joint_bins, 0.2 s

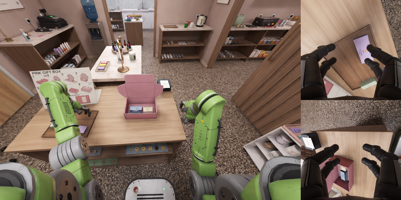R joints 4 -36 83 96 118 153 -67, 460 -213 174, 47 0 -88, -88 -1 -47, 52, tips 19 -34 147, 18 34 146, -18 34 146, -18 -35 147. L joints 32 1 84 30 115 154 53, 480 441 100, 0 0 -100, -86 51 0, 69, tips 18 43 147, 18 -43 146, -18 -43 147, -18 43 146. Torso joints 613. Base. Camera 113 -1 660, 69 -1 -73, -2 -100 0

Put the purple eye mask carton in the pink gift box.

128 128 128 128 128 128 128 105 128 128 128 128 128 128 128 128 128 128 128 128 143 130 124 125 138 116 169 141 128 128 128 128 128 128 128 128 128 128 128 128 128 128 128 128
